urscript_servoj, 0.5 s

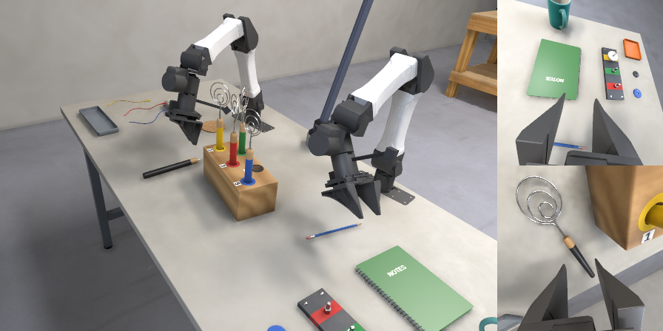R joints 12 18 91 50 88 36, 447 -184 94, 34 11 -94, 36 91 23, 50. L joints 3 -1 116 45 130 -109, 403 422 153, 29 62 -73, 95 -30 11, 50. Camera 1074 694 676, -60 -60 -53, -73 69 5
servoj([0.2126, 0.3055, 1.5958, 0.8811, 1.5347, 0.6262]) # right
rq_move(85) # right
servoj([0.0556, -0.0104, 2.0289, 0.7905, 2.2615, -1.9003]) # left
rq_move(86) # left

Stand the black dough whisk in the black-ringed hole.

servoj([0.2829, 0.3444, 1.6038, 0.7446, 1.7426, 0.4378]) # right
servoj([-0.2203, 0.0866, 1.9262, 0.7086, 2.1721, -2.0103]) # left
